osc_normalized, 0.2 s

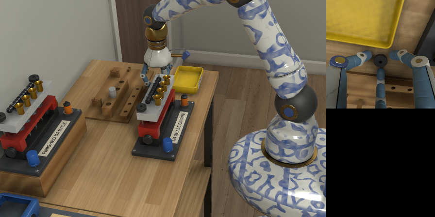R 494 -168 18, 0 -1 -100, 34 94 -1, 40, tips 0 -28 146, 24 14 146, -24 14 146. Base. Camera 105 1057 872, 24 -77 -60, -96 -26 -5

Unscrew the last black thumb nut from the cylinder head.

[0.000, 0.000, 0.070, 0.000, 0.000, -0.007, 0.43, 0.000, 0.000, 0.000, 0.000, 0.000, 0.000, 0.000, 0.000, 0.000, 0.000, 0.000, 0.000]
